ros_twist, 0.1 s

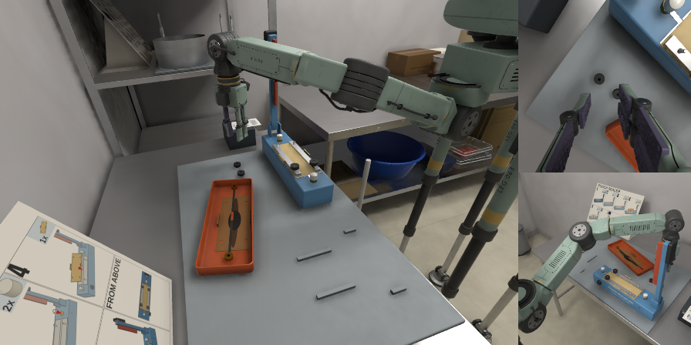R 828 -80 943, -1 0 -100, -83 56 1, 36. Base. Camera 749 674 1281, 2 -84 -55, -100 2 -6

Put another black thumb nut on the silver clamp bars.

twist: {linear: {x: 0.022, y: -0.020, z: -0.120}, angular: {x: -0.04, y: -0.03, z: 1.95}}
gripper: {position: 0.036}
cmd_vel: {linear: {x: 0.000, y: 0.000}, angular: {z: 0.00}}
